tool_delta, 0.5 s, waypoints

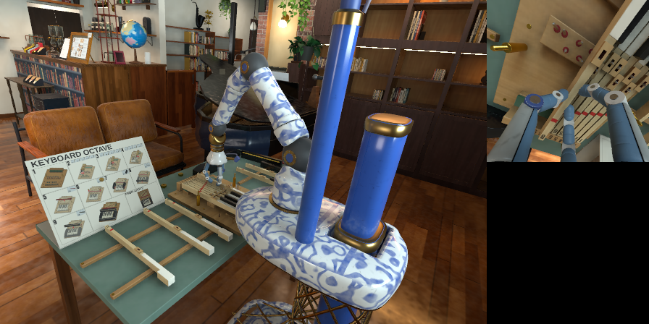R -80 571 1133, 2 100 0, -60 1 -80, 23, tips 0 -7 146, 21 14 146, -21 14 145. Base. Camera 650, 3 38 92, 100 -8 0

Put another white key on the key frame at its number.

R501501504500496500485t500502496i503498499m497498499
